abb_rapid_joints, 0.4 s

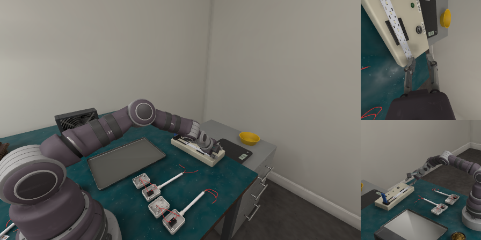R joints -8 72 -29 62 -24 -2 -75, 474 -10 58, 71 7 -70, 69 7 72, 28. Camera 60 -270 419, 59 69 -43, 76 -65 0
MoveAbsJ [-7.9,71.9,-28.9,62.2,-23.7,-2.4,-75.2], vmax, fine, tool0;
g_MoveTo 28.0;

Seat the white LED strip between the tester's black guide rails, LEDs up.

MoveAbsJ [-11.2,71.0,-28.4,64.5,-21.5,-3.0,-74.3], vmax, fine, tool0;
g_MoveTo 28.4;
